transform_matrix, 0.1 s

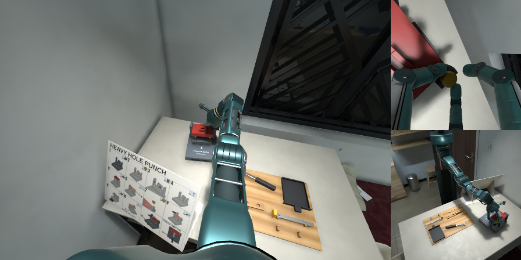R 685 309 155, 51 23 -83, 74 -62 28, 30, tips 0 -25 152, 18 11 152, -21 12 153. Base. Head 34 46. Camera 97 45 742, 58 39 -71, 56 -83 0
matrix: 0.445 0.737 0.510 0.685 0.752 -0.616 0.234 0.309 0.486 0.279 -0.828 0.155; gripper: 0.030; thumb: 0.000 -0.025 0.152; index: 0.018 0.011 0.152; middle: -0.021 0.012 0.153
base: 0.000 0.000 0.000
head: 0.596 0.794

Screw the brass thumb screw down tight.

matrix: 0.361 0.802 0.476 0.684 0.800 -0.529 0.283 0.310 0.479 0.278 -0.832 0.156; gripper: 0.031; thumb: 0.000 -0.025 0.153; index: 0.021 0.012 0.152
